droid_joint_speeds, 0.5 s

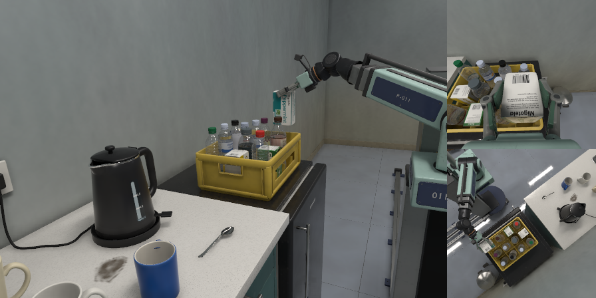R joints 124 106 23 23 37 -55 -40, -222 -604 273, 0 -88 -47, -100 1 -1, 64. Torso joints 661. Base. Camera 1062 -194 455, -84 -46 -30, -46 88 -6

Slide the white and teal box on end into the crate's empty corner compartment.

[0.00, -0.04, -0.002, -0.003, 0.02, 0.04, -0.03, 0.38, 0.000, 0.000, 0.000, 0.000]
